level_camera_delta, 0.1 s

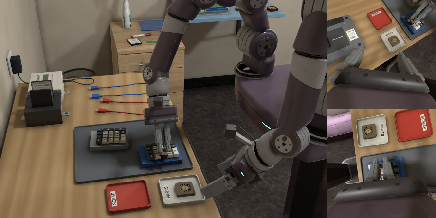R -2 728 1011, 11 83 -55, -98 -1 -20, 15. L 124 653 777, -61 73 30, 48 3 88, 94. Base. Camera 791, 0 51 86, 100 0 0

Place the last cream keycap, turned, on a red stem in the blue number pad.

R501504499500499500496 L500500500 B500500500
